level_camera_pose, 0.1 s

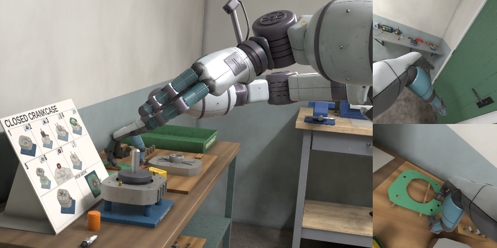R -176 497 1956, 0 100 0, -93 0 36, 38, tips 22 18 143, 22 98 145, 8 54 93. L -35 145 997, -78 61 14, 15 -4 99, 119, tips 21 14 152, 30 -130 154, 6 -130 154. Base. Camera 1380, 1 17 99, 100 -7 0
R456624739500600500407500536038t500500500i500500500m500500500 L491536499422561514515496599119t500500500i500500500m500500500 B500500500

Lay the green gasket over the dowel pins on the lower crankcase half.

R456624739500600499407500536038t501501499i501499499
